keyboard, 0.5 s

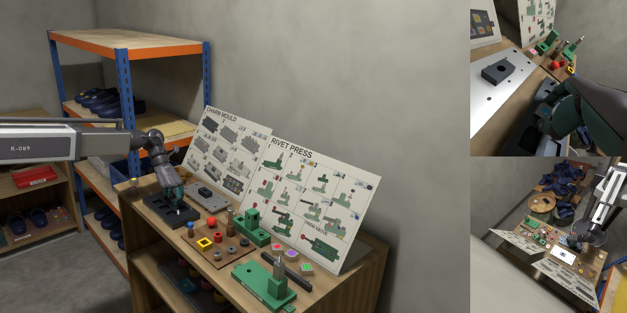R -208 665 1111, 0 100 1, 63 0 -78, 30, tips 15 24 122, 23 69 123, 6 69 123, -8 28 64, -17 31 57. Base. Camera 704, 0 40 91, 100 -1 0

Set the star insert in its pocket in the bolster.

> a17 r44 w16 q10 z6 thumb 0 -2 0 index 0 5 0 middle 0 4 0 ring 1 1 6 little -1 -1 4
